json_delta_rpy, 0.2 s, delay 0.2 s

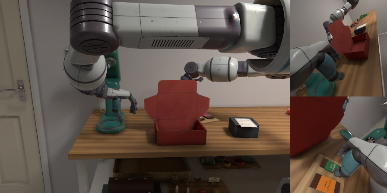R 638 369 87, 0 1 -100, -30 96 1, 55, tips 21 20 153, 30 96 155, 6 96 154. L 393 642 141, 20 -24 -95, -60 74 -31, 54, tips 22 -21 153, 30 -95 154, 6 -95 154. Base. Camera -644 579 506, 97 -2 -26, -3 -100 -1

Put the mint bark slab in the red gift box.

{"right": {"position": {"x": 0.6, "y": -0.5, "z": -21.3}, "rotation": {"roll": -0.1, "pitch": 0.0, "yaw": 0.2}, "grip": 0.46}}
